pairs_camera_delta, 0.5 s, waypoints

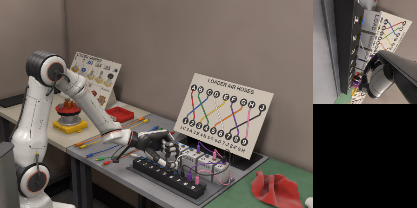R 86 241 1574, 74 58 -33, 57 -29 77, 0, tips 25 52 154, 26 79 156, 9 65 88, -15 61 79, -31 60 71. Base. Camera 890, 2 -93 -36

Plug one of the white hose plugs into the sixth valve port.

position x=+1 y=+13 z=+3 rotation rx=-0.1 ry=+0.1 rz=-0.3 grip=+1 thumb thumb_x=+1 thumb_y=+10 thumb_z=-6 index index_x=+2 index_y=-9 index_z=-5 middle middle_x=+0 middle_y=+0 middle_z=+0 ring ring_x=+0 ring_y=+0 ring_z=+0 little little_x=+1 little_y=+0 little_z=+0 | base forward=+0 left=+0 turn_left=+0.0
